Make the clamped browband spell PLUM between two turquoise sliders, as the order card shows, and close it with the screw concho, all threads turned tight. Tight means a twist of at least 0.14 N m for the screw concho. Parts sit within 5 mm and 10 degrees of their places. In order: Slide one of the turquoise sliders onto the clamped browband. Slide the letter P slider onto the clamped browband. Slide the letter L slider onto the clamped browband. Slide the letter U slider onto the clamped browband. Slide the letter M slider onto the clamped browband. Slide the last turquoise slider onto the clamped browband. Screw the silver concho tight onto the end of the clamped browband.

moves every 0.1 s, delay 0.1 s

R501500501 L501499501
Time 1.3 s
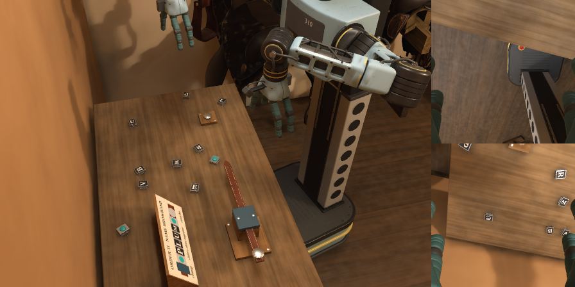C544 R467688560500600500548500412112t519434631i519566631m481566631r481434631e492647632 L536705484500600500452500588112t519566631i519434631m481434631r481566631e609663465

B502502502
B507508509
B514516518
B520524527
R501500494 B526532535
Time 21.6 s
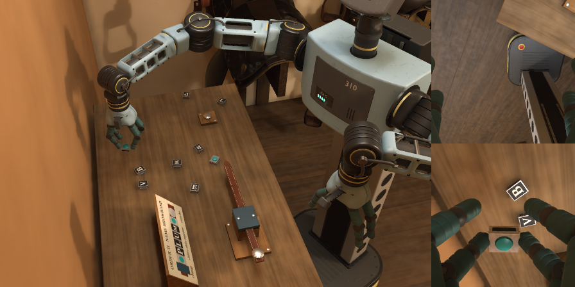C544 R431739500500600500600500494035t519474631i519526631m481522634r481480634e488679552 L566705402500600500439500579112t519566631i519434631m481434631r481566631e641663393

B494500481
hold
hold
hold
hold
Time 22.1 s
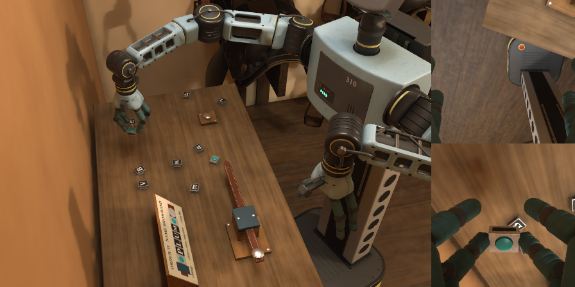C544 R433739514500600500599500487035t519474631i519526631m481522634r481480634e493679562 L560706406500600500445500583112t519566631i519434631m481434631r481566631e635663392

hold
R511491501500498500500
R522486499500496500500
R540491497500493500500
R555501496500491500500
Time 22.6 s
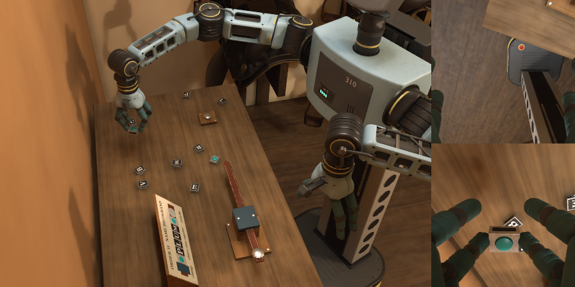C544 R437737514500600500599500489035t519474631i519526631m481522634r481480634e494677567 L560705406500600500445500583112t519566631i519434631m481434631r481566631e635663392

R566512496500489500500
R570518496500487499500
R571522495500487499500
R571524495499487499500
R572524494499487499500
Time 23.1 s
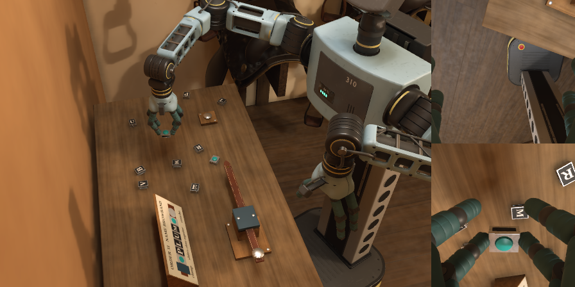C544 R461742513499600501600501505035t519474631i519526631m481522634r481480634e497678580 L561705406500600500445500583112t519566631i519434631m481434631r481566631e635663392

R572524494500487498500e505506512
R570523491500488498500e501503503
R567522489500489499500
R556517484500491499500
R542512482500493499500
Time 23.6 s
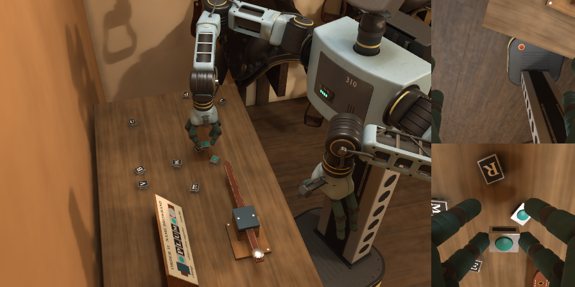C544 R494753510499600500597501524035t519474631i519526631m481522634r481480634e498681583 L561705406500600500445500583112t519566631i519434631m481434631r481566631e635664392

R525507486
hold
R505501498499499499500
R502500500
hold
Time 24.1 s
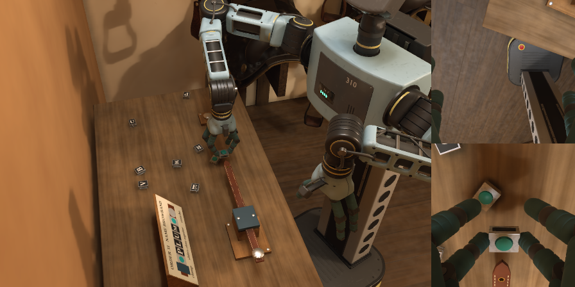C544 R502755505500600500596500529035t519474631i519526631m481522634r481480634e497681579 L561705406500600500445500583112t519566631i519434631m481434631r481566631e635664392

hold
hold
hold
R500500500
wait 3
R501499496500501500500
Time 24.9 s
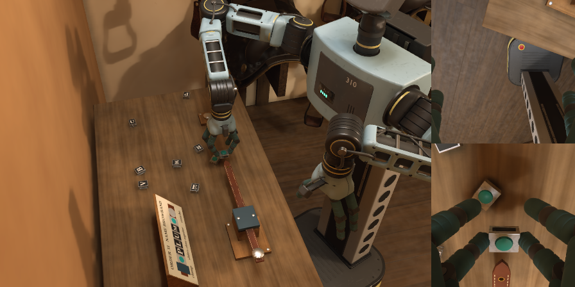C544 R502755505500600500596500529035t519474631i519526631m481522634r481480634e497681579 L561705406500600500445500583112t519566631i519434631m481434631r481566631e635664392

R502499491
R503499489
R503499490
R503499492
R502499493
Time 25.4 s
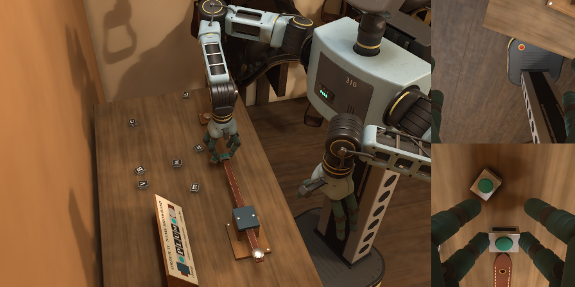C544 R503755501500600500596500528035t519474631i519526631m481522634r481480634e495681576 L561705406500600500445500583112t519566631i519434631m481434631r481566631e635664392

R502500493
R503500492
R503500489
R504500484
R507500471
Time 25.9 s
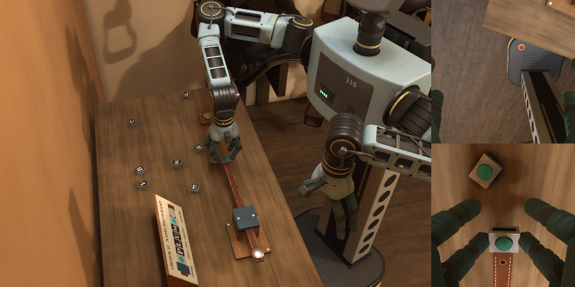C544 R504755497500600500596500528035t519474631i519526631m481522634r481480634e494681571 L561705406500600500445500583112t519566631i519434631m481434631r481566631e635664392

R510500457e492498454
R512500448e494496444
R513500444e498498440
R513499443
R513499444
